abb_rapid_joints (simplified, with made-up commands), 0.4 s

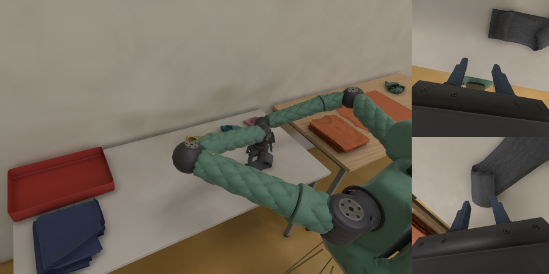R joints 93 24 -113 97 93 -88 -79, 730 -66 895, -17 -31 -94, 45 82 -35, 40. L joints 97 43 -109 122 86 -76 80, 628 122 963, 0 0 -100, 2 -100 0, 50. Torso joints 720. Base. Camera -117 912 1990, 65 -41 -65, -47 -88 9
T_ROB_R: MoveAbsJ [93.0,24.3,-112.6,97.3,93.1,-88.5,-79.5], v10, fine, tool0;
T_ROB_R: g_MoveTo 40.5;
T_ROB_L: MoveAbsJ [96.5,43.2,-108.6,122.5,85.8,-75.6,80.3], v10, fine, tool0;
T_ROB_L: g_MoveTo 49.6;
Set_torso [719.8];
Set_base [0.0,0.0,0.0];

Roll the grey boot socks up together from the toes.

T_ROB_R: MoveAbsJ [93.5,32.9,-110.8,105.6,88.5,-75.8,-78.8], v100, fine, tool0;
T_ROB_R: g_MoveTo 47.5;
T_ROB_L: MoveAbsJ [97.2,43.4,-108.2,122.6,86.7,-76.1,80.1], v10, fine, tool0;
Set_torso [708.2];
